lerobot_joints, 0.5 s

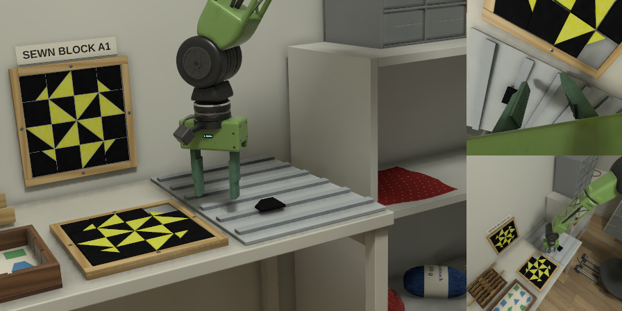R joints -4 45 102 0 33 -93, 870 61 43, 1 0 -100, 99 13 1, 57. Torso joints 607. Base. Camera 241 1071 442, 49 -83 -27, -87 -49 -5
{"j1.pos": -4.3, "j2.pos": 44.8, "j3.pos": 102.0, "j4.pos": 0.1, "j5.pos": 32.7, "j6.pos": -93.5, "grip.pos": 55, "t1.pos": 607.4, "forward.pos": 0.0, "left.pos": 0.0, "turn_left.pos": 0.0}

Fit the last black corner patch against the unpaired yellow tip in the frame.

{"j1.pos": -1.6, "j2.pos": 41.9, "j3.pos": 110.2, "j4.pos": 0.3, "j5.pos": 27.8, "j6.pos": -64.2, "grip.pos": 55, "t1.pos": 607.4, "forward.pos": 0.1, "left.pos": 0.0, "turn_left.pos": 0.0}
